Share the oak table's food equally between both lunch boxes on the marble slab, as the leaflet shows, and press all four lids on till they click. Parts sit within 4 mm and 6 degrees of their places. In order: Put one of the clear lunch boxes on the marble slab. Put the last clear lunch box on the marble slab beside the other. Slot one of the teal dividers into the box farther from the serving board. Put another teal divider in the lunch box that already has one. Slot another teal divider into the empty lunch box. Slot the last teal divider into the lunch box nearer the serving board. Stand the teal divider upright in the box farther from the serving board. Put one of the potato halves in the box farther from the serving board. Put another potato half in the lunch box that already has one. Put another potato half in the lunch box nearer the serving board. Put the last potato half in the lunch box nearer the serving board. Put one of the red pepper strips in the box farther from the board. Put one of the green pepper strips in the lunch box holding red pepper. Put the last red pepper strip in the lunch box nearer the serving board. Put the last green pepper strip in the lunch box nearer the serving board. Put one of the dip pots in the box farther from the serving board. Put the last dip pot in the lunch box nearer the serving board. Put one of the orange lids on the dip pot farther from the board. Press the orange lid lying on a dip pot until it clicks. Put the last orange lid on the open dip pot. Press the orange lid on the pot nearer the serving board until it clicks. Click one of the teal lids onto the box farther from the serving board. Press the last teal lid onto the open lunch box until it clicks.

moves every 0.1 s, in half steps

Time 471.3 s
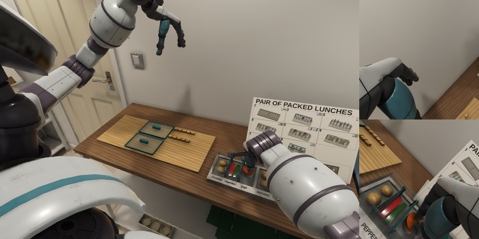C535 R564662391509600501520497598000t522544653i525568655m509554593e575599251 L489557471500600500433500426119t522514652i530370654m506370654e383576462

Rt499505500i500496500
Rt500505500i500497500
R500502504497500502500t500505500
R503506512490500503500t500501500
R503510512489502502500t500505498i501494498m500500499
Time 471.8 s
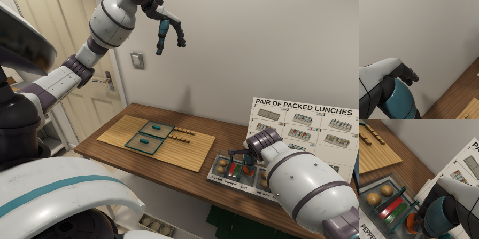C535 R564662392508600497520502598000t521548654i525565655m509554593e576599254 L489557470500600500433500426119t522514652i530370654m506370654e383576462

R502516508t501509497i502490497m500500497
R500522500497500499500t502516495i503485495m500499496
R500528496m500500496
R501530497t501512497i501491497m500500496
Rt500507498i500497499m500500496
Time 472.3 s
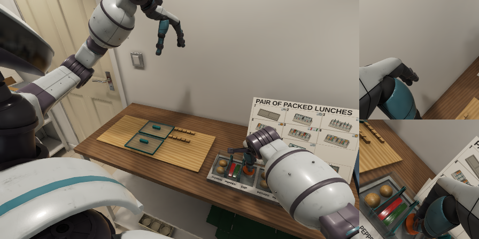C535 R565662393508600496521502598000t521549653i526563655m509554587e576599256 L489557470500600500433500426119t522514652i530370654m506370654e383576462

R499518498t500505499i499498500m500501497
R501496497t501503499i500501500m500501501
R501476497498500501500t501510497i501494498m500500503e504482500
R502456499t502517495i502485495m500500499
R500456500m500500496
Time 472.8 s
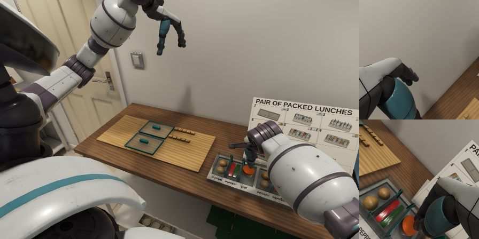C535 R565657393508600495521503598000t520550653i525565655m509554586e577597256 L490557471500600500433500426119t522514652i530370654m506370654e383576462

R497478499t502515495m500500496
Rt501501500i500501500m500500499
Rm500500504
Rm500500506
Rt501503499m500500506
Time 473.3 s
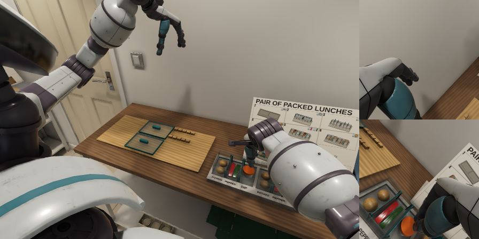C535 R565655393508600495521504598000t520548654i525564655m509554588e577596256 L490557471500600500433500426119t522514652i530370654m506370654e383576462

Rm500500505
hold
Rt501503499m500500502
hold
Rm500500501
R500506500
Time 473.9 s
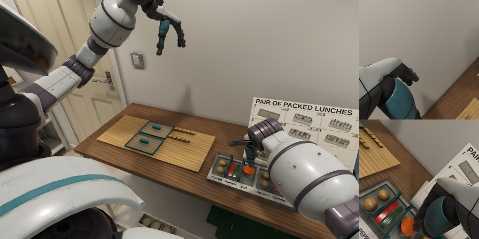C535 R565655393508600495521504598000t520548654i525564655m509554592e577596256 L490557471500600500433500426119t522514652i530370654m506370654e383576462

R500514500t501503499i500502500
R501516502
R501510502
hold
hold
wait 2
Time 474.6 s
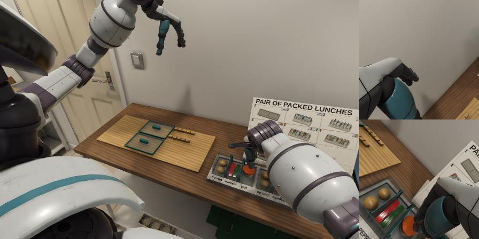C535 R565658393508600495521504598000t520547654i526563655m509554593e577597256 L489557471500600500433500426119t522514652i530370654m506370654e383576462

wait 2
R500502500
R500516500
R498528501t500503499i500503501
R497528499
R500518500
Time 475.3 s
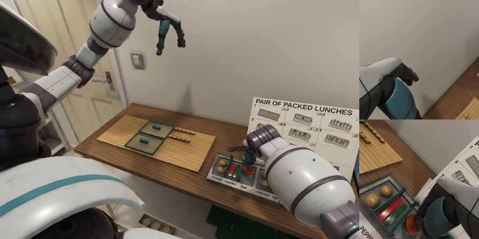C535 R564662393508600495521504598000t520549653i525566656m509554593e576599257 L490557471500600500433500426119t522514652i530370654m506370654e383576462

R499510498t501504499i501498499m500500498
R497506495t501508498i501494498m500500497
R497502495t501505499i500497499m500499496
R498494497m500500496
R499484498t501503499m500500496
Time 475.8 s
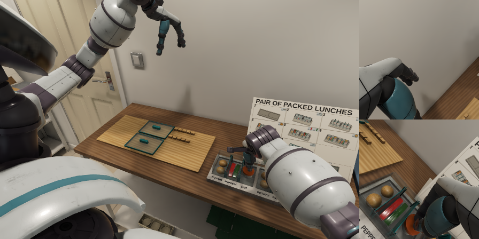C535 R564661392508600495521503598000t520550653i525566656m509554588e576599256 L490558471500600500433500426119t522514652i530370654m506370654e383576462

R500474500i501497499
R500468500
R500470500t501503499
R500480500
hold
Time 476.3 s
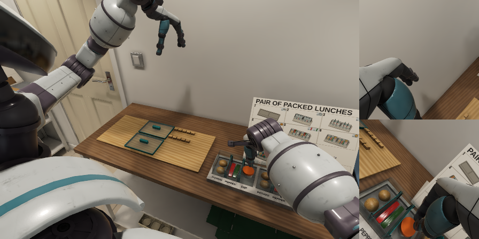C535 R564655392508600495521503598000t520550653i526566655m509554586e577597256 L489557471500600500433500426119t522514652i530370654m506370654e383576462

hold
hold
R508482493498508501500e503484501
R519464484494518501500t500502499i500498499
R531468477490528503500t500498499i500501500m500500501
R538490470490532506500t500492500i499508501m500500504
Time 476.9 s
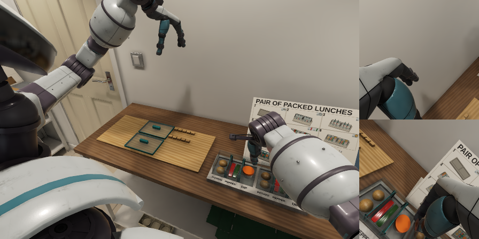C535 R567650389505599490532507595000t520550653i526567655m509554586e577593255 L489557471500600500433500426119t522514652i530370654m506370654e383576462

R553506459490530506500t501488500i499512500m500500507
R560516452491522505500i498511500
R544536464495512503500i498506499
R521550480
R506540494t500500501e498506497
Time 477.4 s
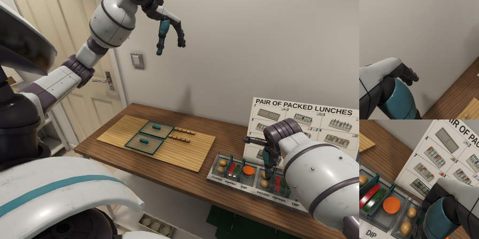C535 R578657380499599484547514587007t521538653i524578655m509554593e576594250 L490557470500600500433500426119t522514652i530370654m506370654e383576462

hold
Ri500499500
Rt500501500
R500502500
R500512500
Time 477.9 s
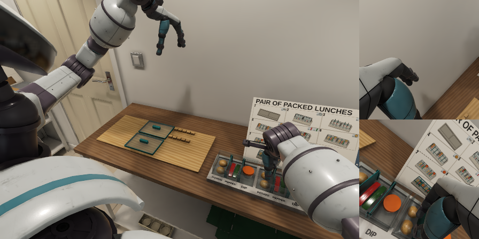C535 R578659380500599484546514587006t521539653i524577655m509554593e576594250 L489557471500600500433500426119t522514652i530370654m506370654e383576462

R499524498
R499532498
R499532498
R497528499502502499500t500501500
R497526499
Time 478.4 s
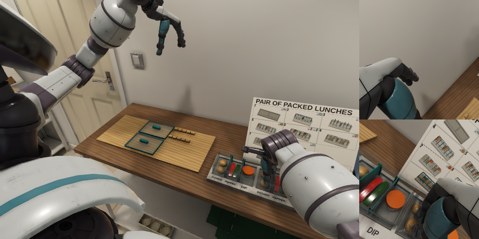C535 R578666380500599484547514587005t521540653i524577655m509554593e576596250 L489557471500600500433500426119t522514652i530370654m506370654e383576462

R499522498
R500520496500498500500
R499510498500486500500t501497500
R498508501500474500500
R500506500502468499500t501495501
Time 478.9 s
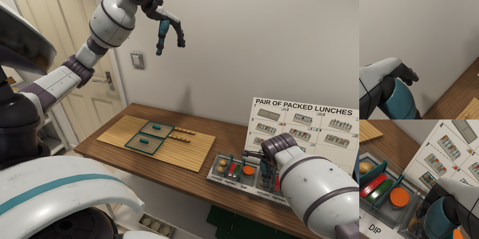C535 R578668380501599484539514591002t522543652i524577655m509554593e575597250 L489558471500600500433500426119t522514652i530370654m506370654e383576462

R500504500502468499500t500495501
R500496500500480500500t500494501
R502486499t499495501e503486498
R500466500t499495501
R499448498t499496501
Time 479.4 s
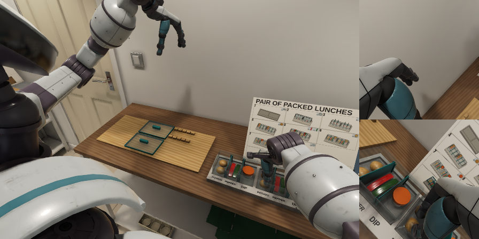C535 R578665381503599484525515596007t522538653i524577655m509554593e576595250 L490558471500600500433500426119t522514652i530370654m506370654e383576462

R503440498502498499500t499500500
R515448493503498501500t500502500
R543468486506496499500
R569488475510496497500
R582500470513494495500t500501499
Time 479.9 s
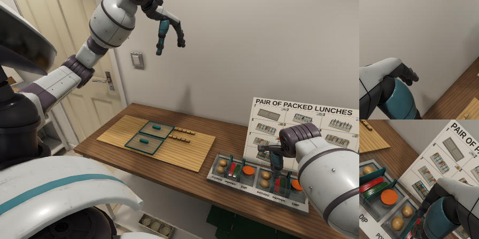C535 R586655378506599489523510597006t522539654i524577655m509554593e576591244 L489558471500600500433500426119t522514652i530370654m506370654e383576462

R582498470514494496500e491484454
R571498474512494497500t500501500
R555500479510496497500
R531502489
R511500496
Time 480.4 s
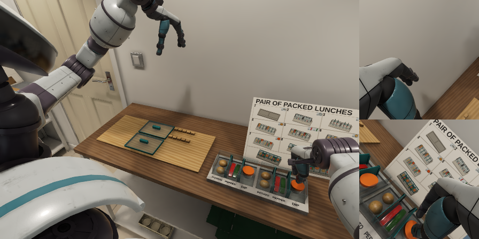C535 R602655372509600498519500598005t522540653i524577655m509554593e574588236 L489557471500600500433500426119t522514652i530370654m506370654e383576462

hold
hold
R478482511500502500500
R455468522501506502500t500498500i500502500
R428472536501508502500
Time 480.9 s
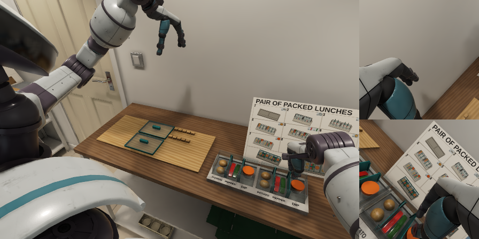C535 R596650375508600499522500598006t522539653i524578655m509554593e574588236 L490557471500600500433500426119t522514652i530370654m506370654e383576462

R410490545501510502500
R402498550501512502500t500499500e509514542
R403500551502512503500e510516548
R403500549502512503500e509520553
R402502550501512502500e507528559
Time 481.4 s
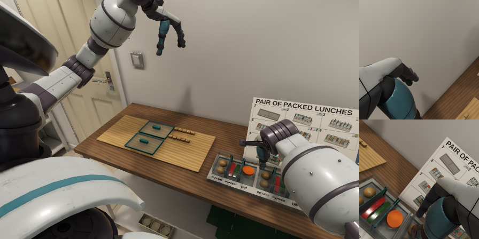C535 R571650388505600499532499595008t522538653i524579655m509554593e576592247 L490558471500600500433500426119t522514652i530370654m506370654e383576462

R402498550503510501500e505528567
R402500550501510502500e504530572
R402502550501510502500e501532579
R403498551501510502500e497532584
R401502548501510502500e494532587
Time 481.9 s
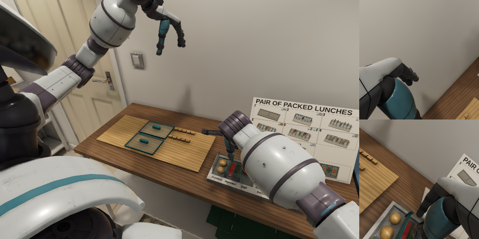C535 R545650401504600501541498591008t522538653i524579655m509554593e577600267 L489557471500600500433500426119t522514652i530370654m506370654e383576462

R402502547501508502500e490532592
R402502550501508502500e488532596
R402500550503508501500e481530600
R402500550503506501500e475528602
R402500550500506500500e468528603
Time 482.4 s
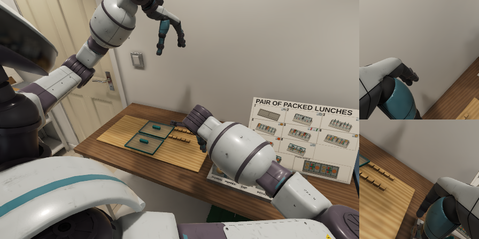C535 R519650414503600502547497588008t522538653i524579655m509554593e572608292 L490557471500600500433500426119t522514652i530370654m506370654e383576462

R402500550500506500500e465526605
R402500550e459524604
R402502550500502500500e456522601
R403500549500504500500e450518600
R403500549e445516598
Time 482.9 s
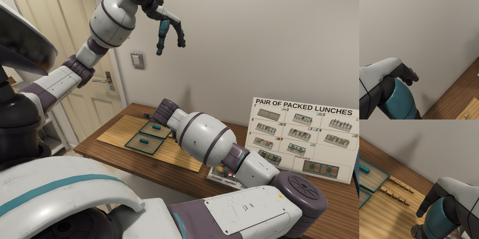C535 R493650427502600502551497586008t522538653i524579655m509554593e561614319 L490557471500600500433500426119t522514652i530370654m506370654e383576462

R401500548e440514594
R402498550503502501500e436512592
R402500550e434510588
R401502548e429508584
R402500550e423506581
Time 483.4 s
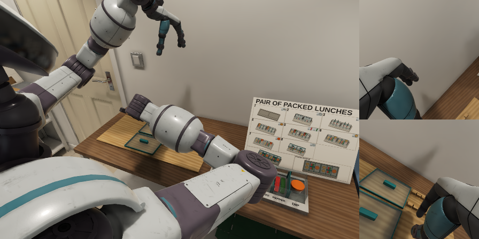C535 R466650440502600503552497585008t522538653i524579655m509554593e544618343 L490557471500600500433500426119t522514652i530370654m506370654e383576462

R403504549500502500500e421504575
R404514546e420508569
R417526540e430512554
R433540533e450498541
R461554521e477486523
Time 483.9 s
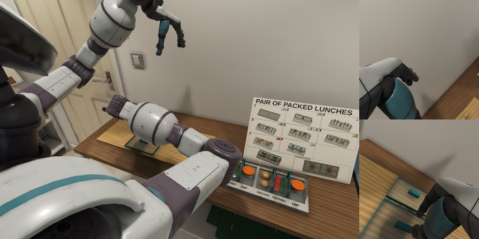C535 R445656451502600502553497585008t522538653i524579655m509554593e525619360 L489558471500600500433500426119t522514652i530370654m506370654e383576462

R483554510503500501500e492496507
R497538502
hold
hold
hold
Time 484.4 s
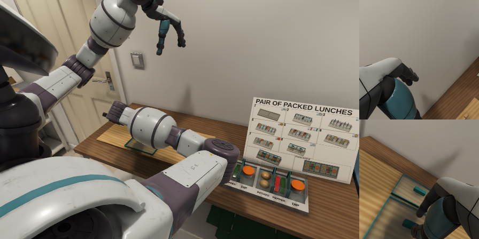C535 R444663452502600503553496585008t522538653i524579655m509554593e524618361 L490557471500600500433500426119t522514652i530370654m506370654e383576462

R500514500
R500526500
R500532500
R500528500
R500516500
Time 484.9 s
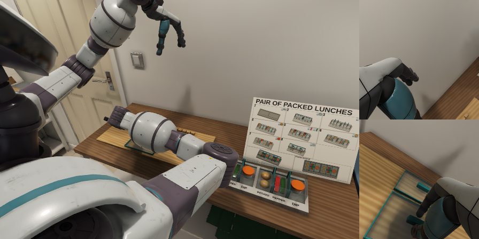C535 R444669452502600503553497585008t521538653i524579655m509554593e523622360 L490557471500600500433500426119t522514652i530370654m506370654e383576462

hold
R500502500
Rt500504500i500498500
Rt500505500i500497500
Rt500505500i500496500
Rt500506499i500496500
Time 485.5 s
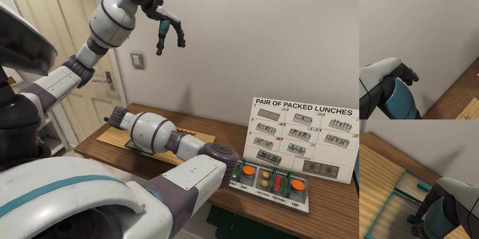C535 R443669452502600503553497585004t521541654i524576655m509554593e523622359 L489557471500600500433500426119t522514652i530370654m506370654e383576462

Rt500506499i500496500
Ri501496500
Rt500502499i500498499
Rt501507498i501493498m500500498
Rt501512496i502488496m500499496
Rt501515496i502487496
Ri502487496m500500496
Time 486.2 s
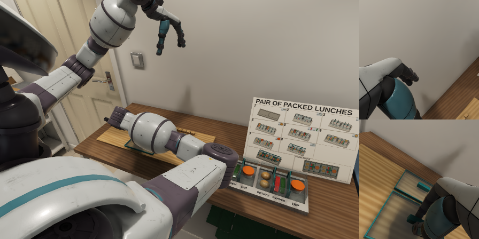C535 R444669452502600503553497585000t521543653i524573655m509553590e523622359 L489557471500600500433500426119t522514652i530370654m506370654e383576462

Rm500500496
Rm500500496
Rm500500496
hold
R500484500m500500496e503486505
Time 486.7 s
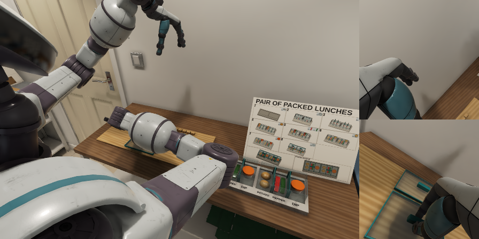C535 R444669452502600503553496585000t521544653i524573655m509554584e523622359 L489557471500600500433500426119t522514652i530370654m506370654e383576462

R500454500e506472510
R503424501t502513496m500500496e512456516
R507412496e522428522
R525420487m500501498e538426510
R553436475e552448483
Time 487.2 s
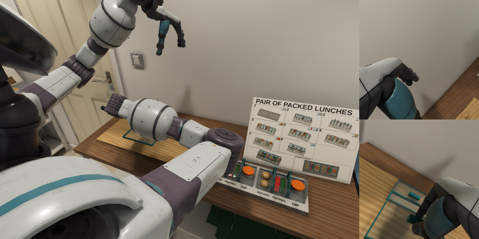C535 R446651451502600504553496585000t521544653i524573655m509554579e528608363 L489557471500600500433500426119t522514652i530370654m506370654e383576462

R575464462m500502499e567478455
R588482456e573490442
R592496454e574496432
R592500454e571496427
R592498454e569492424
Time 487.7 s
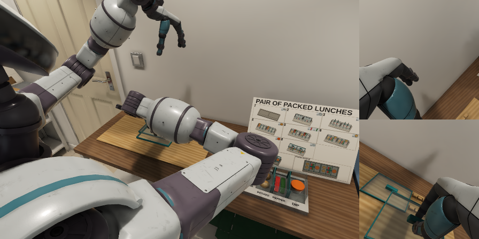C535 R468647440502600504553496585000t521544653i524573655m509556578e547605347 L490557471500600500433500426119t522514652i530370654m506370654e383576462

R591502453e565494421
R591500453e561492419
R592498454500502500500e556488415
R592500454e553488413
R592500454e545504408
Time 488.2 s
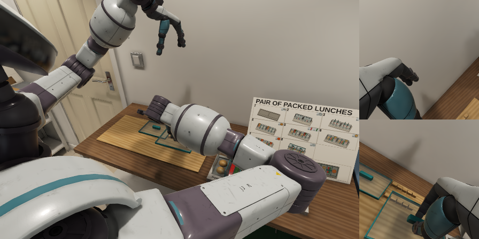C535 R492647428502600504554496584000t521544653i524573655m509556578e563603325 L490557471500600500433500426119t522514652i530370654m506370654e383576462

R592500454
R592500454
R592500454
R591500453498502501500e532482406
R592500454e529478408
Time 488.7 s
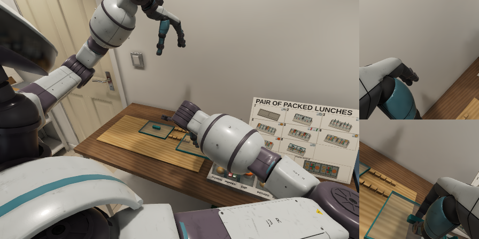C535 R516647415502600503554497584000t521544653i524573655m509556578e573602299 L490557471500600500433500426119t522514652i530370654m506370654e383576462

R590498455e523478407
R589502454e519480407
R592498454e516478406
R592500454e511478409
R592498454e508478412
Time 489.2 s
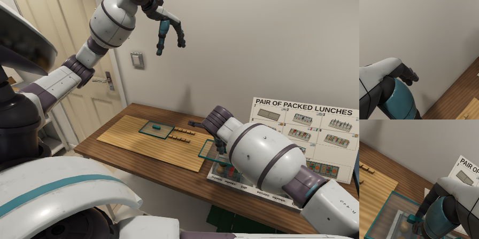C535 R540647403502600503554497584000t521544653i524573655m509556578e578596275 L490558471500600500433500426119t522514652i530370654m506370654e383576462

R592500454e503478416
R591502453e501478420
R592498454e498478422
R592498454e496478428
R592498454e494478431
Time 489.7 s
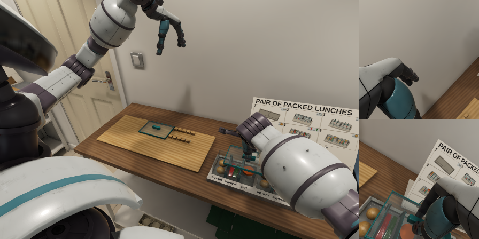C535 R564647391502600503554497584000t521544653i524573655m509556578e578590254 L489557471500600500433500426119t522514652i530370654m506370654e383576462

R592500454e492480437
R592500454e490480441
R591504453e489484446
R579512460e490490457
R559530470e492498472
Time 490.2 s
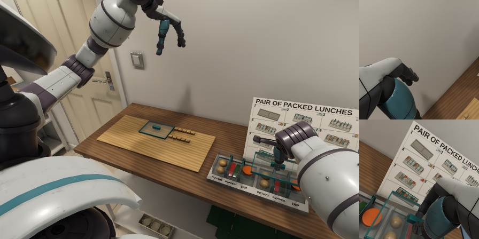C535 R588648379501600503554497584000t521544653i524573655m509556578e575586240 L489557471500600500433500426119t522514652i530370654m506370654e383576462

R535534484
R516516495
R502504499
hold
hold
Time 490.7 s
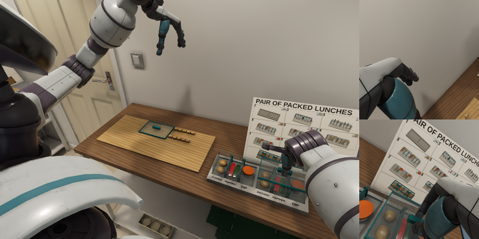C535 R592652377501600503554497584000t521544653i524573655m509556578e575586238 L489557471500600500433500426119t522514652i530370654m506370654e383576462

R499510498
R499518498502502499500
R499522498
R499520498
R500520500
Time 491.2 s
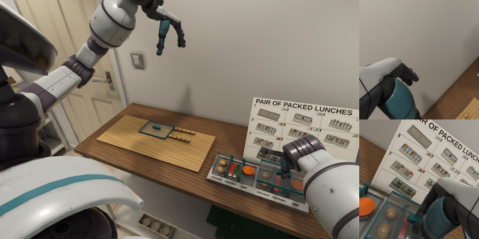C535 R592656377502600503555496583000t521544653i524573655m509556578e574588238 L490557471500600500433500426119t522514652i530370654m506370654e383576462

R500518500
R500524500
R500530500
R500530500
hold
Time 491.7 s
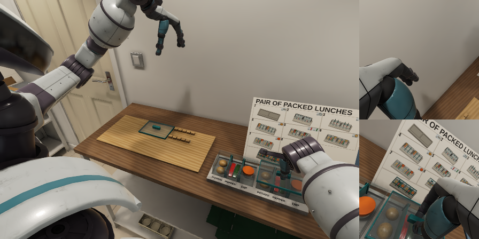C535 R592657377502600504555496583000t521545653i524574655m509556578e574589238 L489557470500600500433500426119t522514652i530370654m506370654e383576462

R503516501
R500504500
R500502500
R500502500
hold
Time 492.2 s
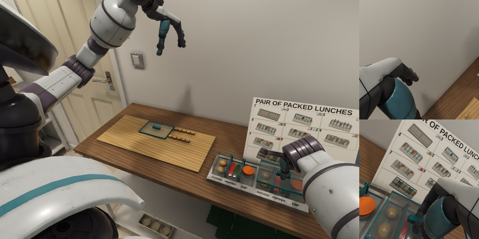C535 R592657377502600503555496583000t521544653i524573655m509556578e574589238 L490558471500600500433500426119t522514652i530370654m506370654e383576462

R500502500
Rt501510497i502490497
Rt500503499i500497499
Rt500499500i500501500
hold
Rt500499500i500501500
Rt500499500
Rt500496500i499503500
Rt500494500i499504500
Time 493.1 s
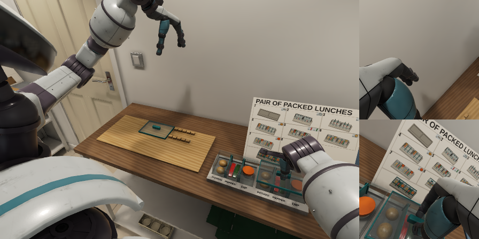C535 R592657377502600503555496583003t521542653i523576655m509556578e574589238 L489557471500600500433500426119t522514652i530370654m506370654e383576462

hold
Rt501494501i500501500
R500498500
R500482500
R500466500t500498500
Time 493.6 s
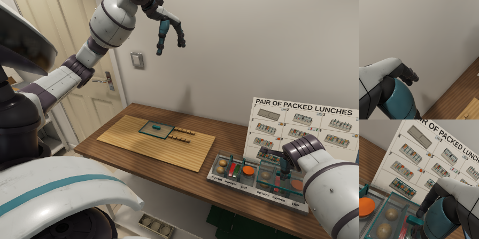C535 R592654377502600503555496583010t522536653i523578655m509556578e574588238 L490557471500600500433500426119t522514652i530370654m506370654e383576462

R500458500500502500500t500501500m500499506
R500462500m500499505
R500476500m500499510
Rm500500506e503490501
Rm499501505
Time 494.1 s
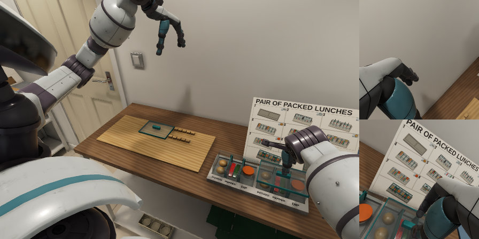C535 R592648377502600503556496583009t522537653i523578655m509555588e575586237 L489558471500600500433500426119t522514652i530370654m506370654e383576462

Rm499500503
R496496505m500500503
R475488517
R450478537m500500502
R428482555m500500502
